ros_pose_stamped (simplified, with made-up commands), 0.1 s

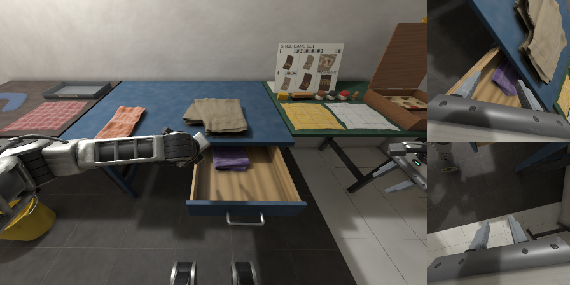R 338 -512 862, 9 0 -100, 100 0 9, 40. L 473 56 845, 62 -11 -78, 44 -77 46, 75. Base. Head 0 45. Camera 121 0 1245, 71 0 -71, 0 -100 0
right_pose: {position: {x: 0.3379, y: -0.5117, z: 0.8622}, orientation: {x: 0.707, y: 0.705, z: 0.030, w: 0.031}}
right_gripper: {position: 0.0397}
left_pose: {position: {x: 0.4729, y: 0.0558, z: 0.8448}, orientation: {x: 0.894, y: 0.299, z: 0.291, w: 0.161}}
left_gripper: {position: 0.0747}
base: {forward: 0.0000, left: 0.0000, turn_left: 0.000}
head: {pan: 0.000, tilt: 0.787}

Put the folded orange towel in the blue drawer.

right_pose: {position: {x: 0.3379, y: -0.5117, z: 0.8623}, orientation: {x: 0.707, y: 0.706, z: 0.030, w: 0.031}}
left_pose: {position: {x: 0.4717, y: 0.0857, z: 0.8476}, orientation: {x: 0.876, y: 0.341, z: 0.293, w: 0.174}}
base: {forward: 0.0001, left: 0.0000, turn_left: 0.000}
head: {pan: 0.000, tilt: 0.786}
